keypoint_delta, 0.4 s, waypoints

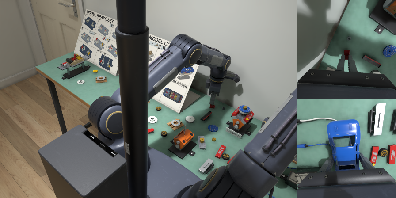R 407 785 569, 0 100 1, -74 -1 67, 78. L 320 768 970, 0 100 0, -31 0 -95, 11. Base. Camera 807, 0 62 79, 100 -1 0

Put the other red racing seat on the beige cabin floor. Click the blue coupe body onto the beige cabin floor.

R492452503499498514503500483 L499429500504499509497499489 B500500500
